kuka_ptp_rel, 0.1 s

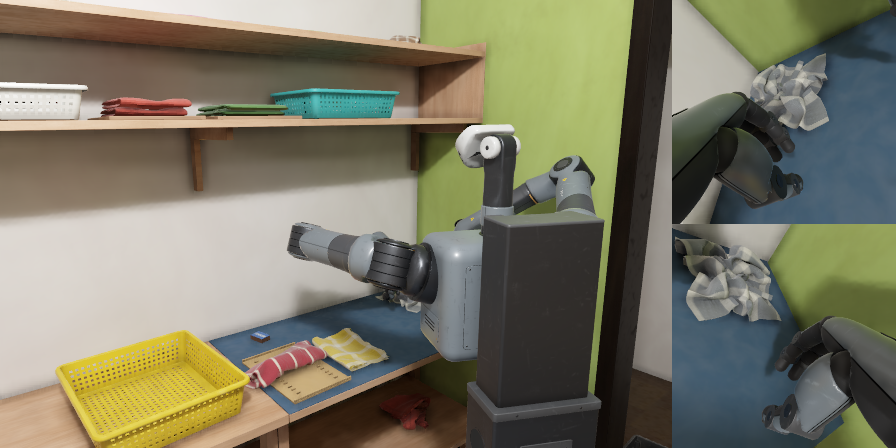R joints 116 59 -124 108 -112 54 -78, 556 -156 104, 2 -1 -100, 94 -35 2, 40, tips 17 18 123, 26 74 124, 6 75 124, -15 76 121. L joints 80 53 -89 100 61 -41 45, 647 41 95, 2 0 -100, -83 55 -2, 24, tips 17 -26 124, 25 -67 125, 6 -67 125, -14 -67 121. Torso joints 610. Base. Camera -868 504 663, 96 -17 -20, -18 -98 -2

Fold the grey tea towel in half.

R: PTP_REL {A1 -0.20, A2 0.88, A3 -0.45, A4 -0.68, A5 -0.09, A6 -1.34, A7 -2.28}
L: PTP_REL {A1 -0.43, A2 -1.64, A3 0.31, A4 -0.66, A5 -2.68, A6 -1.86, A7 4.55}
L: GRIP(24.5)
